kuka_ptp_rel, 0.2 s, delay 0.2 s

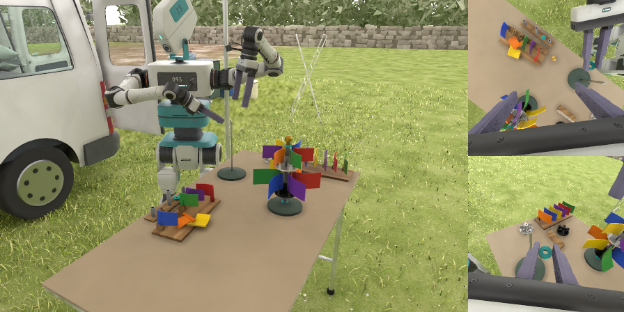R joints 83 3 -78 84 -65 56 -42, 351 241 1095, -32 75 -57, 92 40 0, 29. L joints 118 56 -87 77 -70 110 -40, 481 345 1216, 7 -19 -98, -93 -36 0, 128. Torso joints 404. Base. Camera 1844 446 1527, -92 -9 -38, -9 100 -1

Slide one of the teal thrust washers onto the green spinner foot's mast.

R: PTP_REL {A1 -0.33, A2 -3.95, A3 -0.50, A4 -1.92, A5 0.22, A6 0.75, A7 -1.34}
R: GRIP(0.4)
L: PTP_REL {A1 0.00, A2 -0.09, A3 -0.01, A4 -0.04, A5 0.00, A6 0.00, A7 0.05}
